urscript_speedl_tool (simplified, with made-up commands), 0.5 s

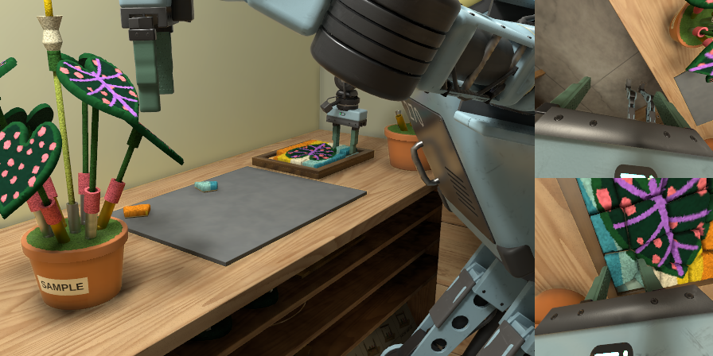R 223 424 1694, -4 100 4, -77 -6 64, 49. L -126 97 665, 1 100 1, -4 -1 100, 110. Base. Camera 470, 0 29 96, 100 2 0

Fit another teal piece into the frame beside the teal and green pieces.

right: speedl(in_tool([0.004, -0.006, 0.001, -0.11, 0.01, 0.00]), a=5)
right: rq_move(101)
left: speedl(in_tool([0.000, 0.000, 0.000, 0.00, 0.00, 0.00]), a=5)
left: rq_move(0)
set_base([0.000, 0.000, 0.000])
